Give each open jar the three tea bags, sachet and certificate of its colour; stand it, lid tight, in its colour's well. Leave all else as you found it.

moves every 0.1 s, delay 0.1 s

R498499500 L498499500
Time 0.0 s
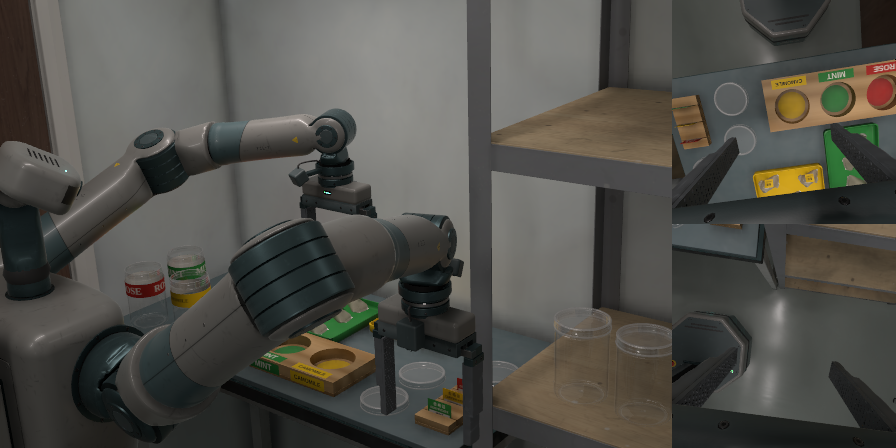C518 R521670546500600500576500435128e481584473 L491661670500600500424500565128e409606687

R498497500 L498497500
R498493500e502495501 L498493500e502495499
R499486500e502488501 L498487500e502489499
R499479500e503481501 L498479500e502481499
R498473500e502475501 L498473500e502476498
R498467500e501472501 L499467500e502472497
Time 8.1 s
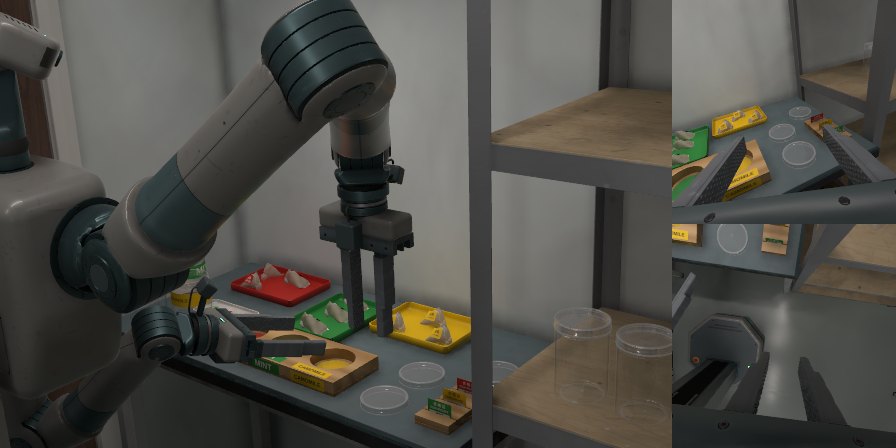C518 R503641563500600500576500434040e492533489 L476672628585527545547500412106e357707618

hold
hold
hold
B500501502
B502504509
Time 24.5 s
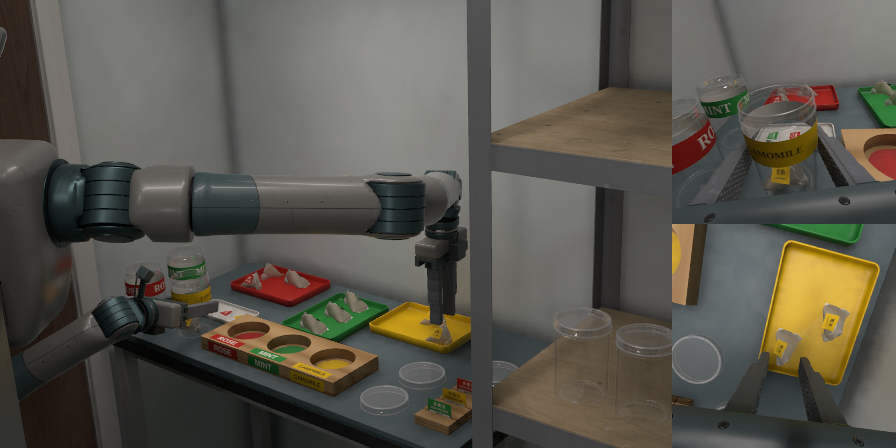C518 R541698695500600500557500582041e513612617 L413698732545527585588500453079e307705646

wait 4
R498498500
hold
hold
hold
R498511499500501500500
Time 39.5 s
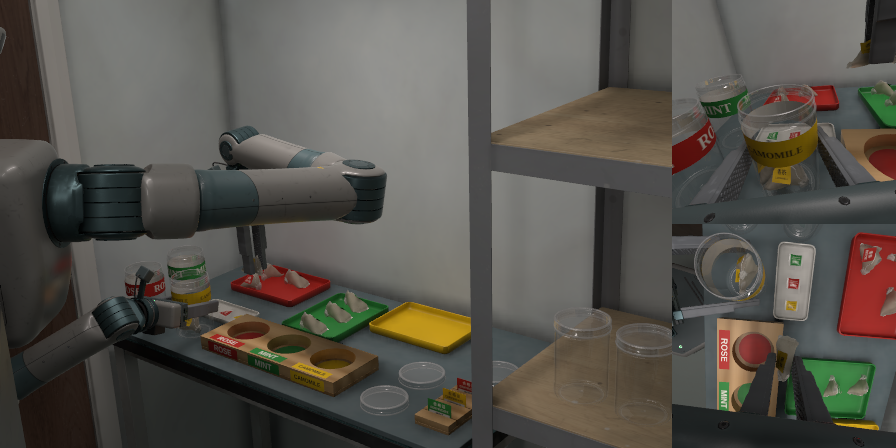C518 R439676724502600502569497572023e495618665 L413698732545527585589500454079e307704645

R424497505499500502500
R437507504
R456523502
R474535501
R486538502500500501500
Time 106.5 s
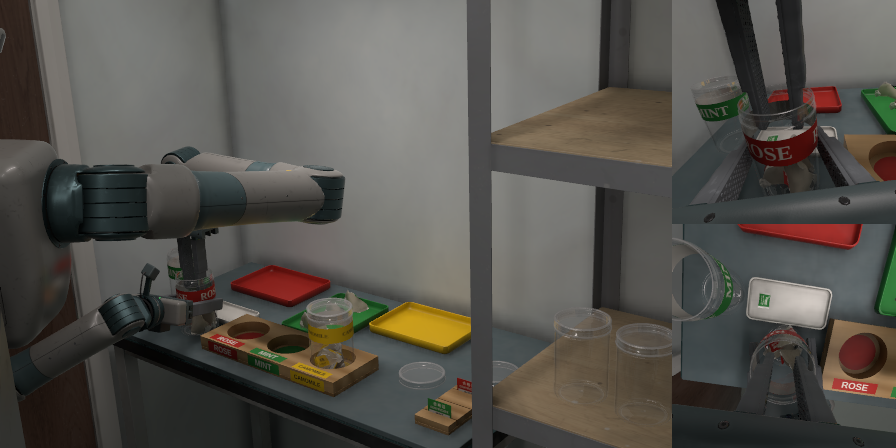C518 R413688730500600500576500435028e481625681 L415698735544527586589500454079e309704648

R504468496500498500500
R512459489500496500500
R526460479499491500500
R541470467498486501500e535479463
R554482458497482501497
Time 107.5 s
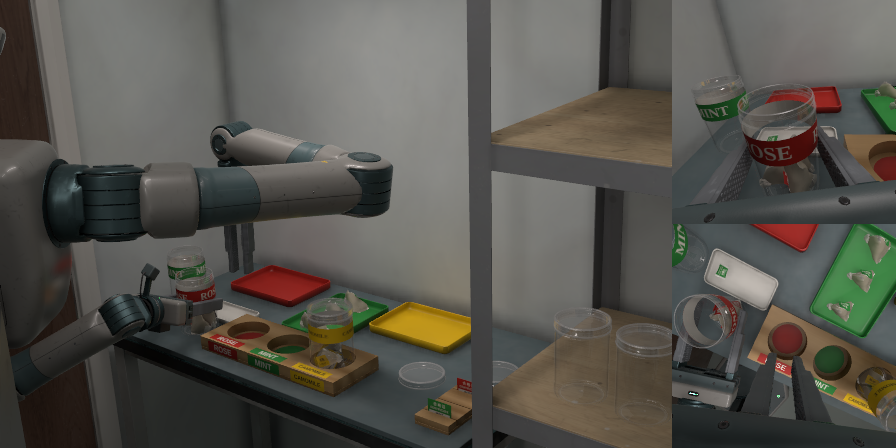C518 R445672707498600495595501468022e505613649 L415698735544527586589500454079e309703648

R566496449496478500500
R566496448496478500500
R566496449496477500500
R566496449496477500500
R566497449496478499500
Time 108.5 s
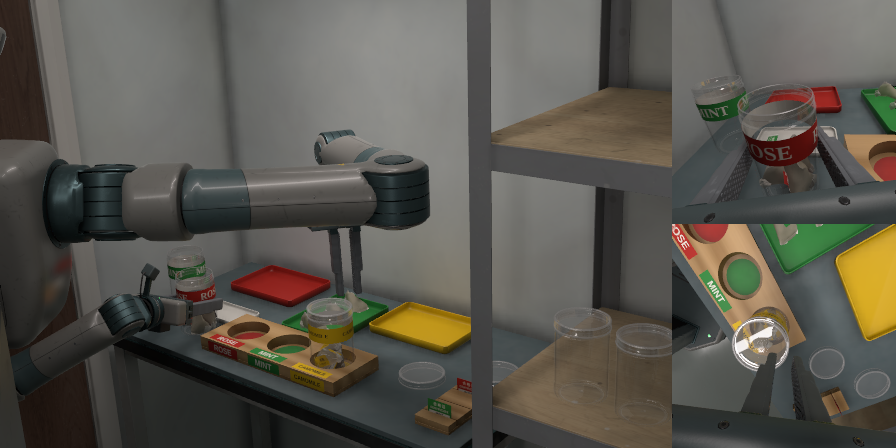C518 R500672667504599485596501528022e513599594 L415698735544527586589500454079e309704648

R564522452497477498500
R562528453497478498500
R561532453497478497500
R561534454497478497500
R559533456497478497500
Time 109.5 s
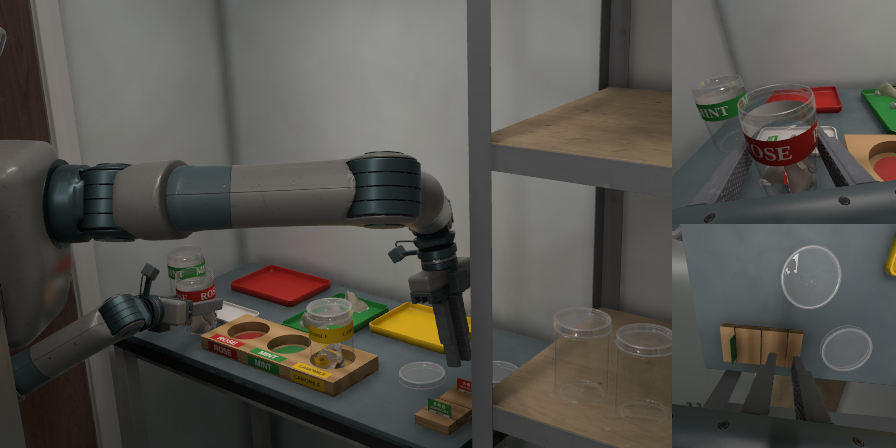C518 R545695636517597484567500574022e508593574 L415698735544527586589500454079e309704648

R505501496500498499500
hold
R499499499
hold
hold
R499509499500499500500
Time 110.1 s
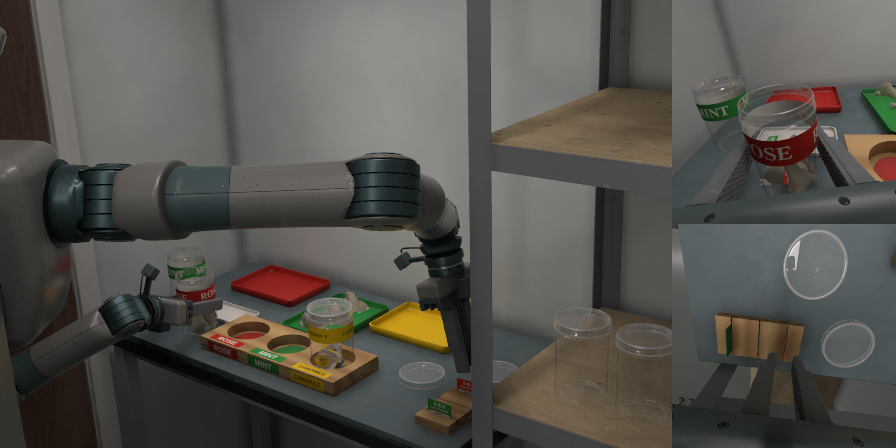C518 R546695635518597484566500575022e508593573 L415698735544527586589500454079e309703649

R499519499500498500500
R500525499499498499500
R500524500500498499500
R500517499
R499510499
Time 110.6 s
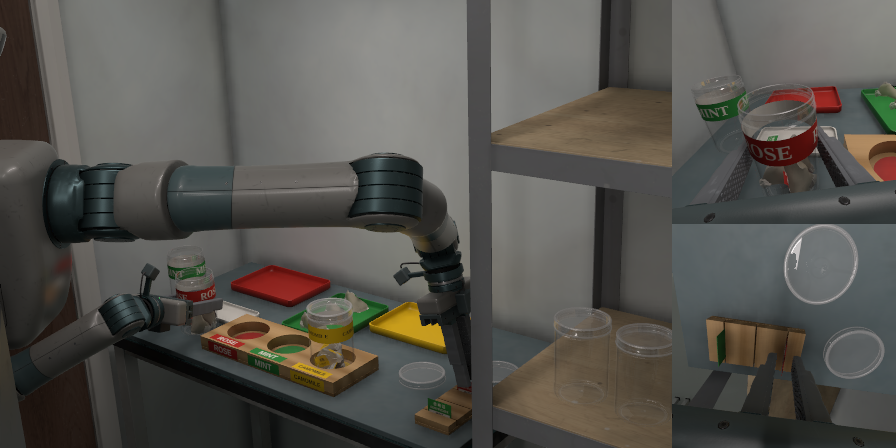C518 R546704635519597484565500576022e509594577 L415698735544527586589500454079e309704648

hold
R499502499
hold
hold
hold
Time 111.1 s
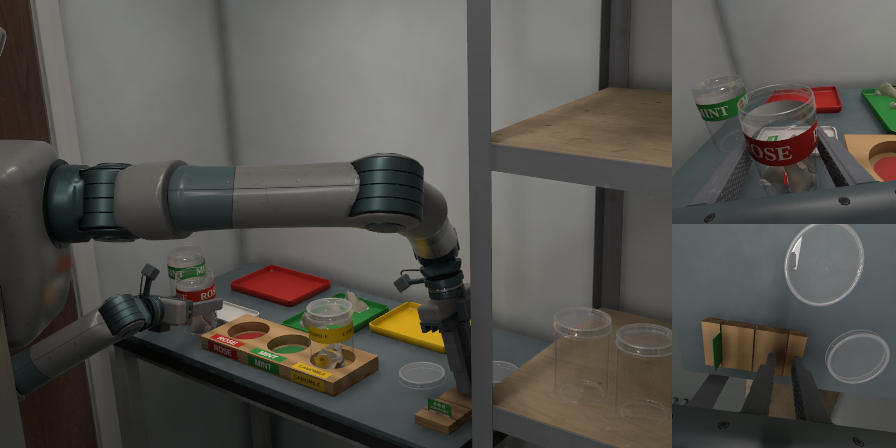C518 R546705635519597484565500576022e509595577 L415698735544527586589500454079e309703648

R498499500500500500478
hold
hold
hold
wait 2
R499487499
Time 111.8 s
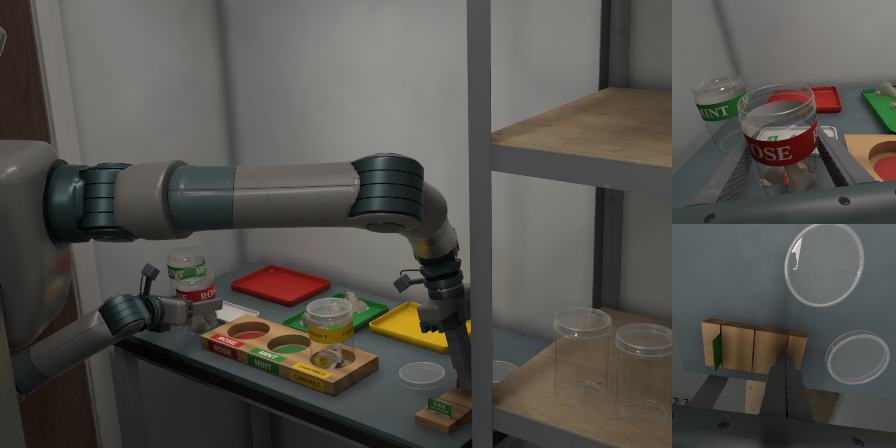C518 R546705635519597484564500576000e509595577 L415698735544527586589500454079e309703649

R498476500500499500500
R494464504500497501500
R486458510501494501500
R472454520501491502500e496497489
R458453530502489502500
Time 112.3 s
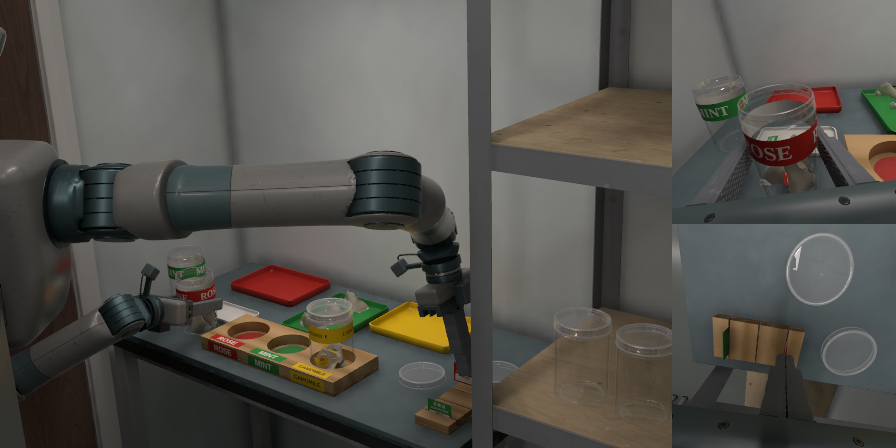C518 R542693638519597486560500580000e508592573 L415698735544527586589500454079e309704649

R448453537502488503500
R443454540502487503500
R441456542501487503500
R440457543501487503500
R438461544501487503500
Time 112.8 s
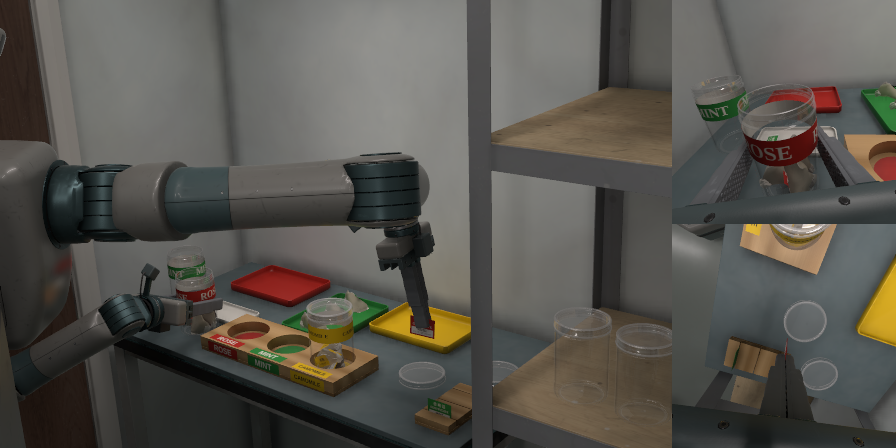C518 R523676652518598491547500588000e509593576 L415698735544527586589500454079e309704649

R436465545501486504500
R434473546501486504500
R432481548501486504500
R431489549501487504500
R430495550501487504500
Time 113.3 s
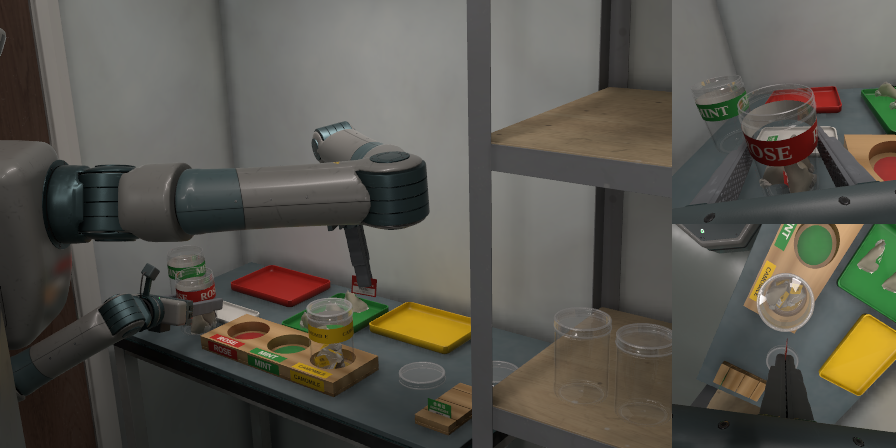C518 R494665673514599496528500596000e513600596 L415698735544527586589500454079e309704649

R429498549501487504500e502521575
R429499549501487504500e497518579
R429499549501487504500
R430500549501487503500
R429500549501487503500
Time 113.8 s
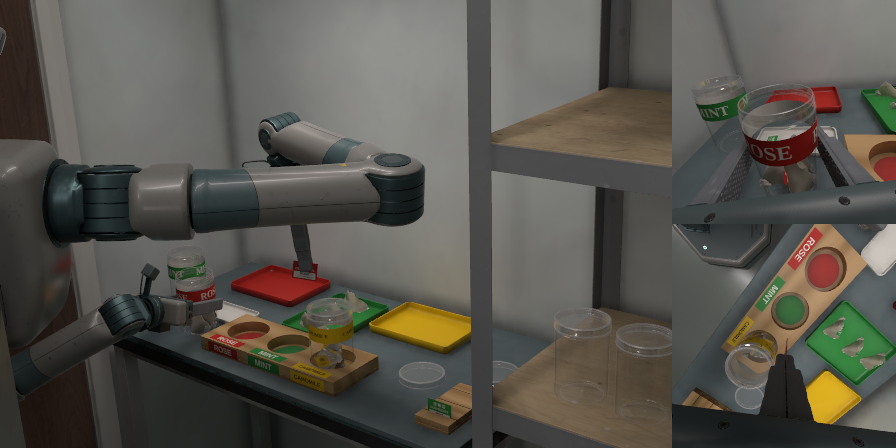C518 R469665691510599498512500599000e512608628 L415698735544527586589500454079e309704648

R429500549501487504500
R429500549500487504500
R429500549500487504500
R429501549500486504500
R430501548501487504500
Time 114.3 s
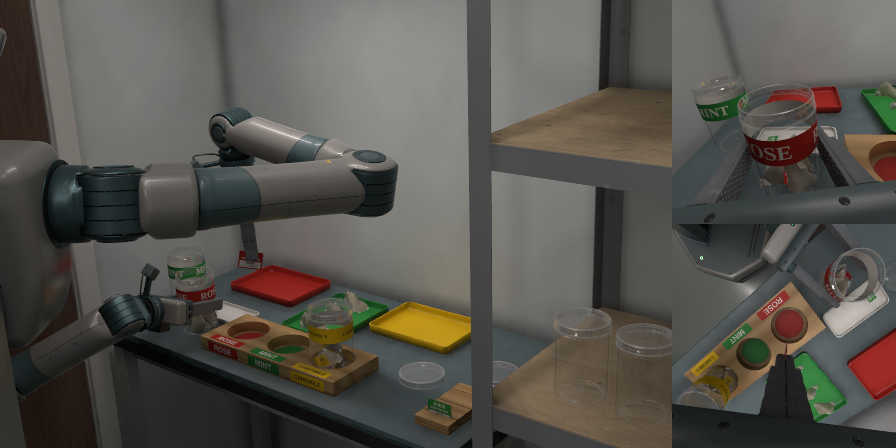C518 R441665711505600500494501600000e499614660 L415698735544527586589500454079e309704648

R434503545501487503500e457501562
R440506541501489503500e460494553
R451515533500491502500e468496540
R463524525500493502500
R476535515
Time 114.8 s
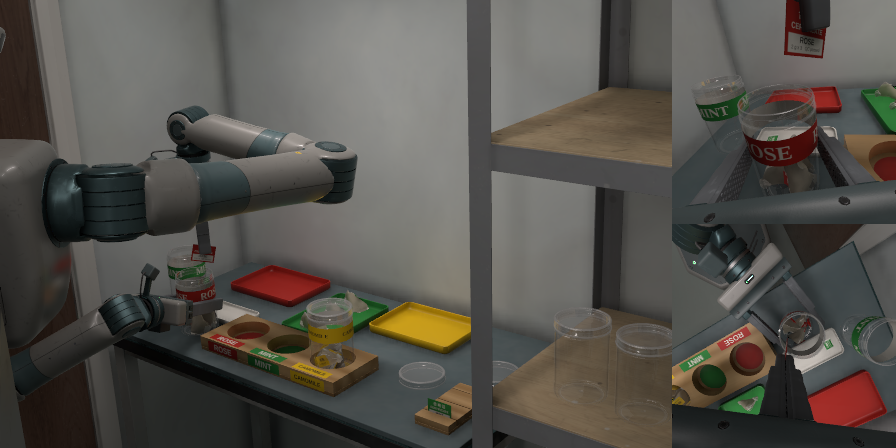C518 R416670728501600499477501597000e483614681 L415698735544527586589500454079e309704648

R487541508
R494540503501499501500
R497533501
R498521500
hold
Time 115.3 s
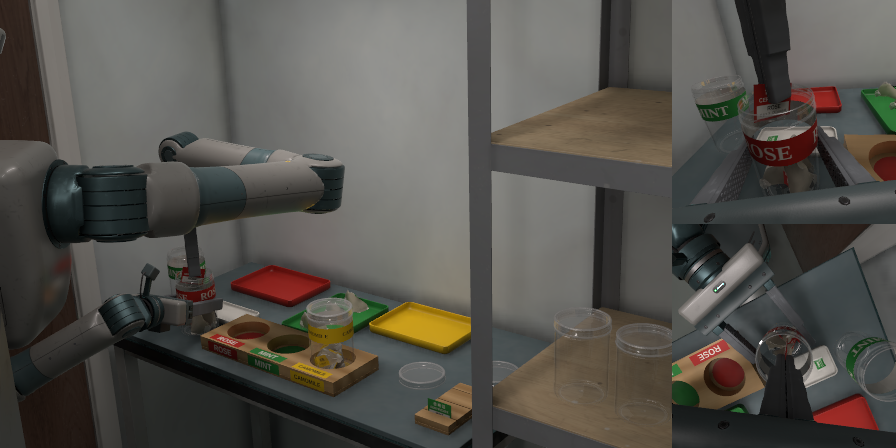C518 R413683731500600500475500597000e481621681 L415698735544527586589500454079e309704648

hold
hold
hold
hold
R499499499500500500516
hold
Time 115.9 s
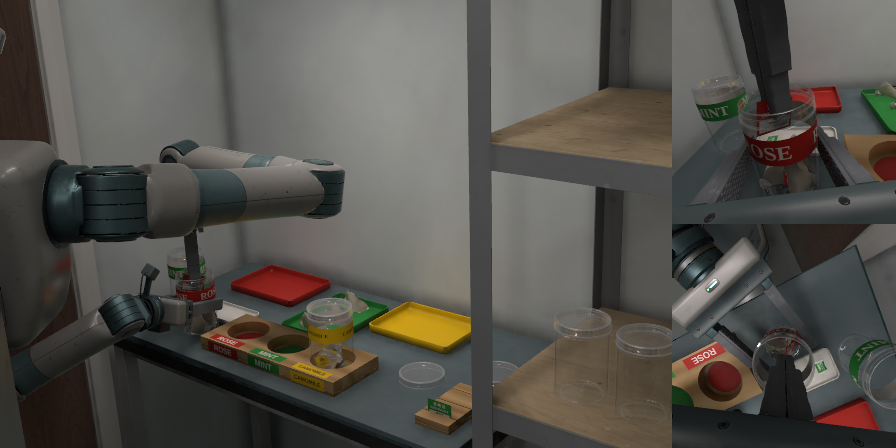C518 R412685731500600500475500597000e481622681 L415698735544527586589500454079e309704648

hold
hold
R501493498
R503482496
R513473490500498500500
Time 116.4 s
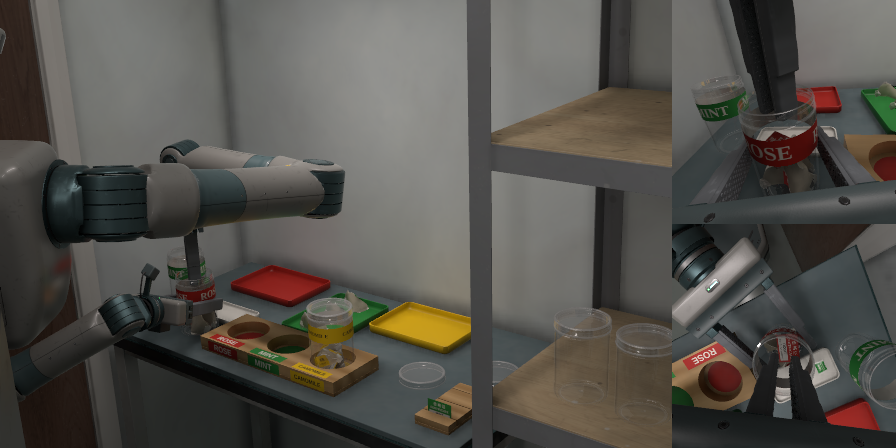C518 R413684730500600500475500597016e482621681 L415698735544527586589500454079e309704648

R527471481500495500500
R543475471500492500500
R556483463500489500500
R564490458500488499540
R568494455500487499540
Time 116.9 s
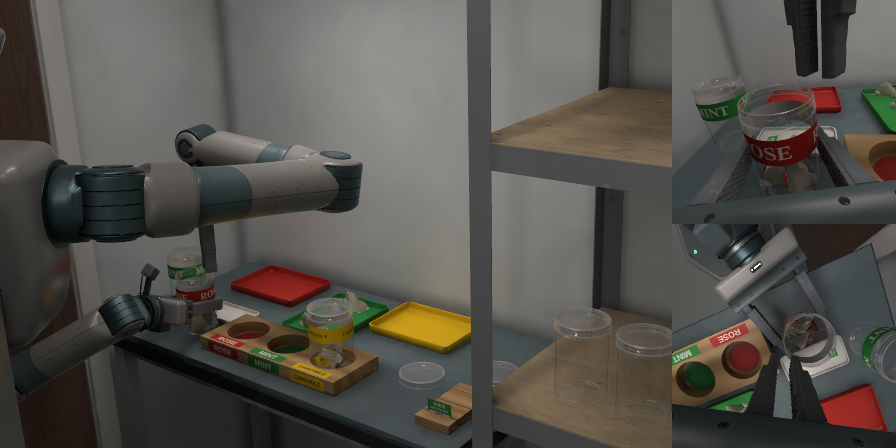C518 R427675721500600500466499594021e495616666 L415698735544527586589500454079e309704648

R568495454500487500540e540485425
R568495454499487500540
R568495454499488500527
R569496454499488499500
R569496454500488499500
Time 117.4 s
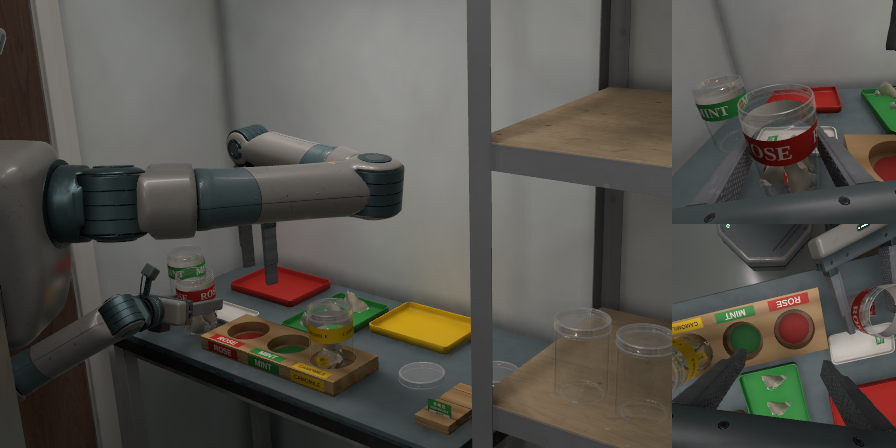C518 R455674704500600500450500587104e510610635 L415698735544527586589500454079e309704648

R569497454500487499500
R569497454500487500500
R569498455500487500500
R569498454500488500500
R569498454500488499500
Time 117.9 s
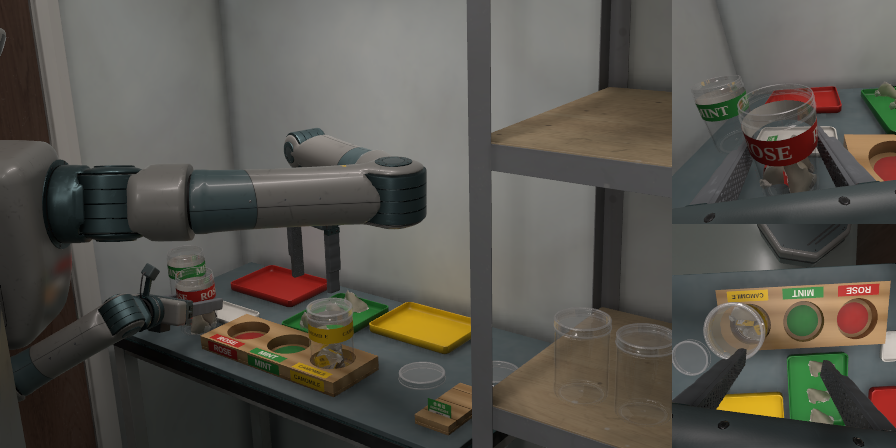C518 R487673685499600500434499575104e514603604 L415698735544527586589500454079e309704648

R569502455500487499500
R568509455500486499500e493488450
R563522458500486499500e492490459
R556538463500486499500e494493472
R547551468500487499500e496496483
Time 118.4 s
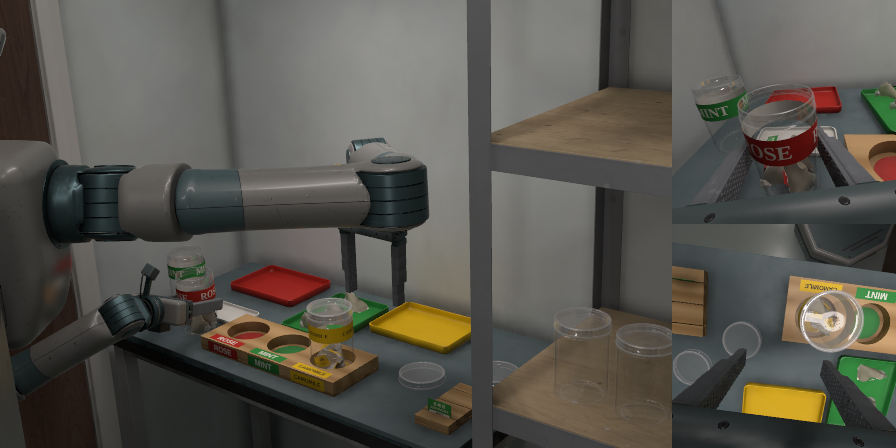C518 R511677670499600501423499564104e511597584 L415698735544527586589500454079e309704649

R539556474500488499500
R530552479500490499500
R521541484500492499500
R513527489
R507514494
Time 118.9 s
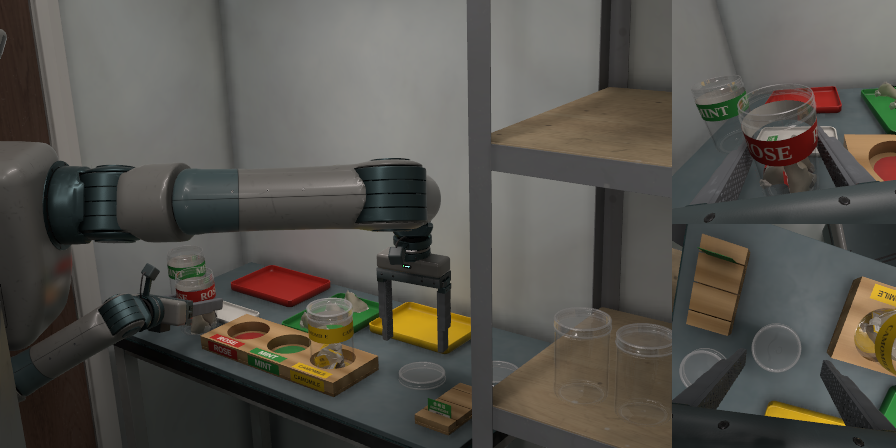C518 R525697661499600500414499552104e511597583 L415698735544527586589500454079e309704649

hold
R500501499
hold
hold
R499510499
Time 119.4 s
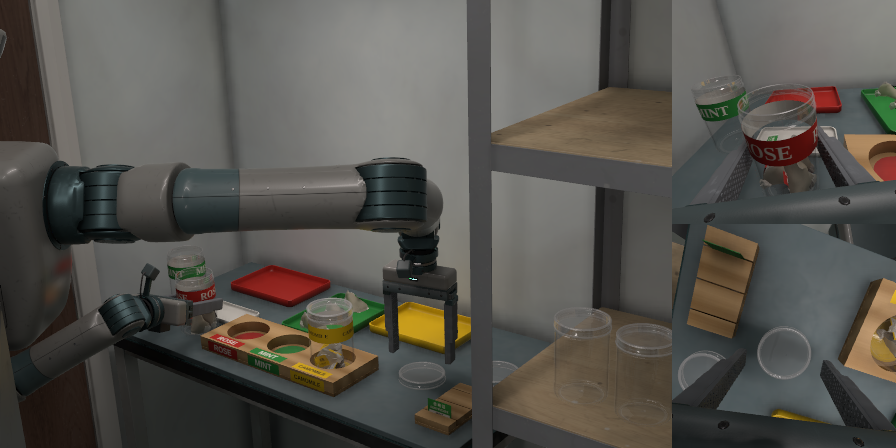C518 R527700660500600500414500551104e511598584 L415698735544527586589500454079e309704649

R499520499
R499527500
R499526500
R498519500
R498511499
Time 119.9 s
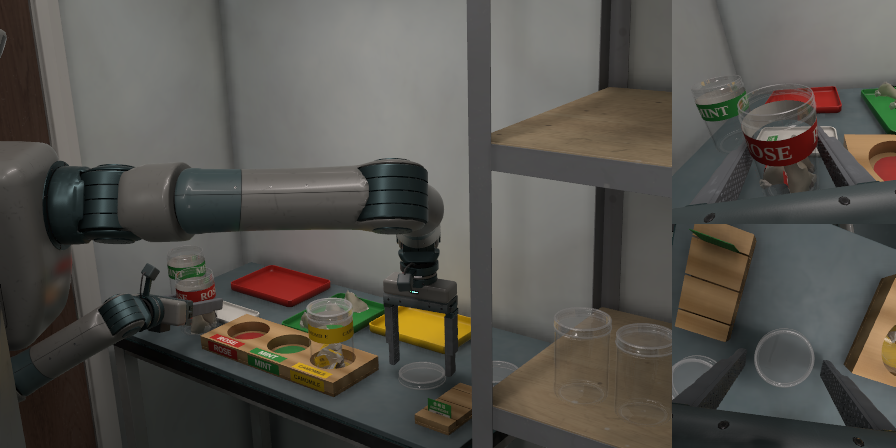C518 R527709660500600500414500550104e512599587 L415698735544527586589500454079e309704649

hold
R499502499500500499461
hold
R499501500
hold
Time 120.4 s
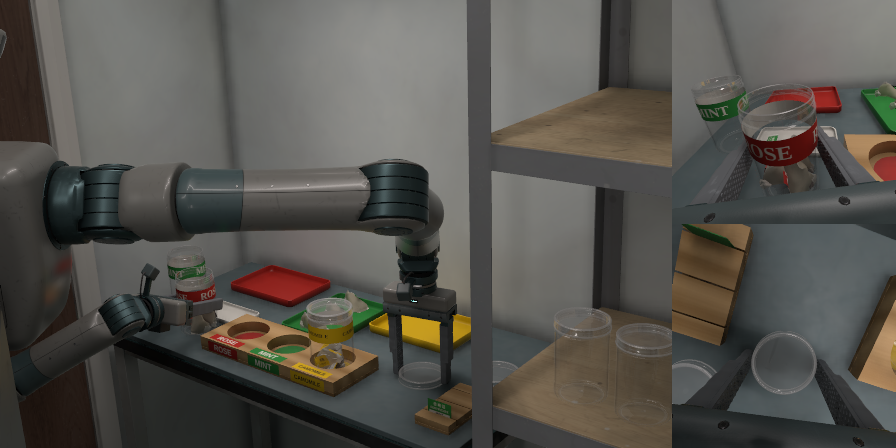C518 R527711660500600500414500550087e512600588 L415698735544527586589500454079e309704649

hold
hold
hold
R499488500
R498474500500499500500
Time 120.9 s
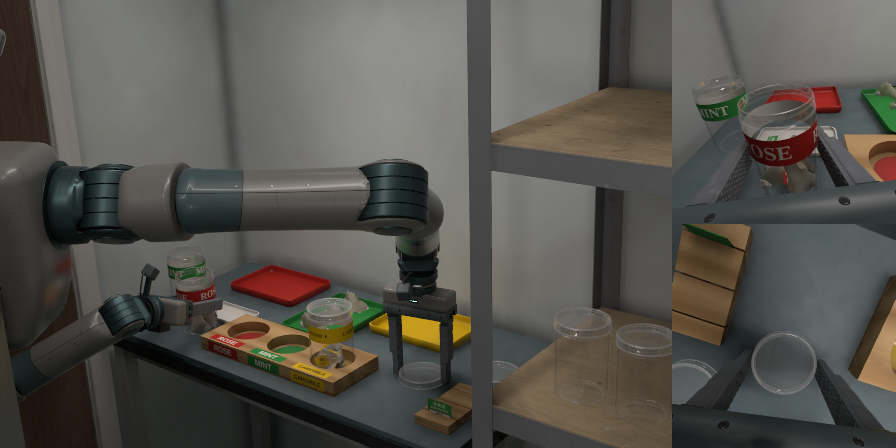C518 R527710660500600500414500550087e512600588 L415698735544527586589500454079e309704649

R493453503500497500500
R487437506500494500500
R478428512500489500500e497495487
R471426517500486500500e498498492
R461430523500483500500e501502503
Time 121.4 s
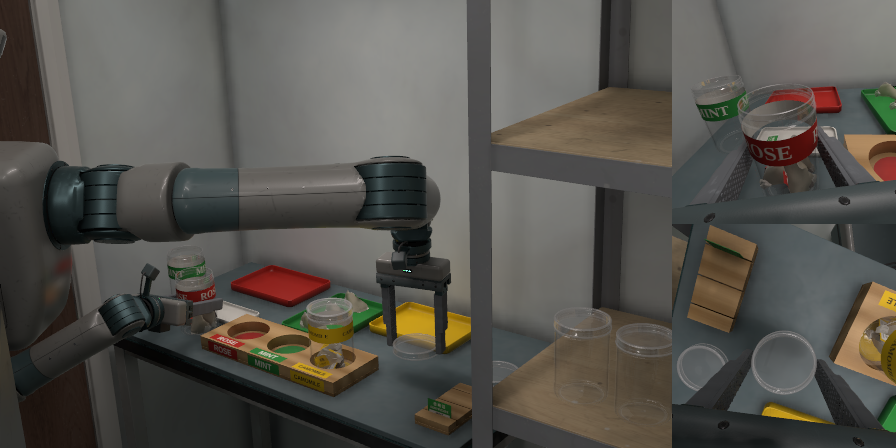C518 R521688664501600501409500542087e511597582 L415698735544527586589500454079e309704649

R453439528499481500500e504505516
R443455534499480501500e507509531
R436471539499480501500
R430484542499481501500
R428492544500481500500
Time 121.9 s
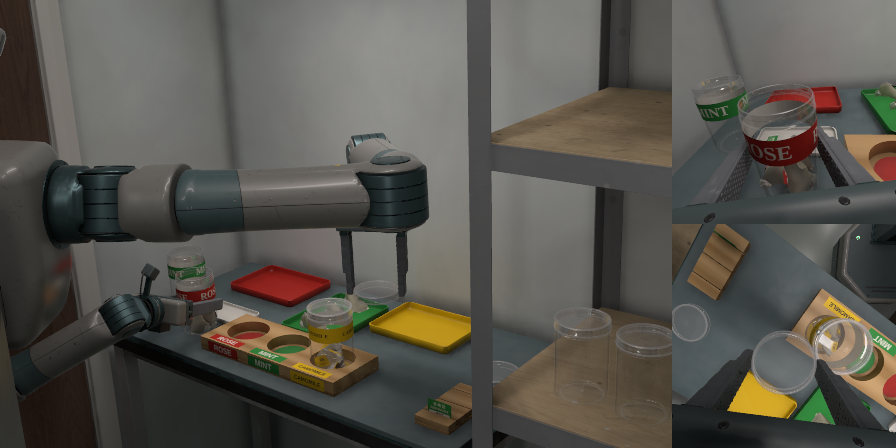C518 R499671677500600500401501517087e513600594 L415698735544527586589500454079e309704648

R427496545500482500500
R427499544500482500500
R427499544501482501500e496518573
R426500544501482501500e491514577
R427500544501482501500e485514580
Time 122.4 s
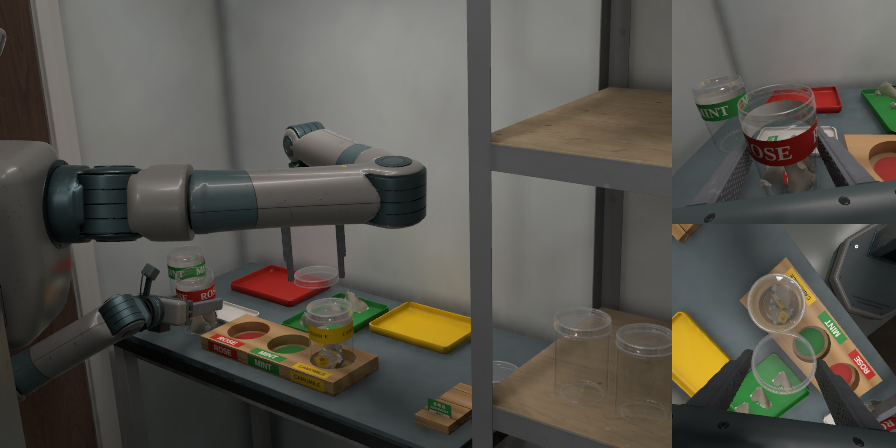C518 R473670693501600500400501494087e513607622 L415698735544527586589500454079e309704648

R426500544500482500500e481514581
R427500544500482500500e473514584
R427500544500482500500e468513582
R427500544501482500500e463511579
R427500544501482500500
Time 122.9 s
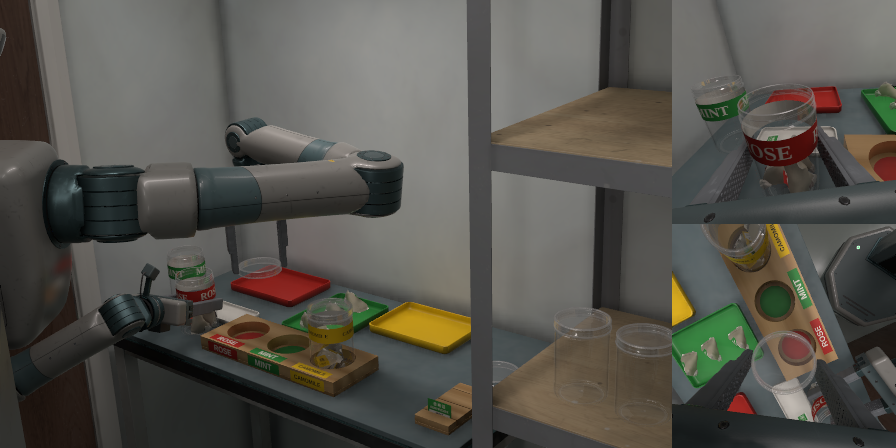C518 R444671711500600499405500469087e502612655 L415698735544527586589500454079e309704648

R430500542501483500500
R435501539501484501500
R446504532500487501500
R457508525501490500500
R470512517501493500500
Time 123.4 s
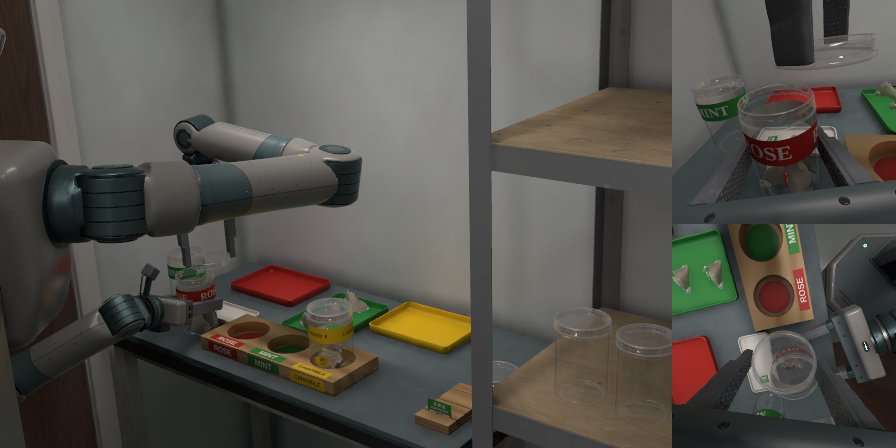C518 R418672727500600500414500449087e485615679 L415698735544527586589500454079e309704648

R480515511
R489512505
R494507502500499500500
hold
hold
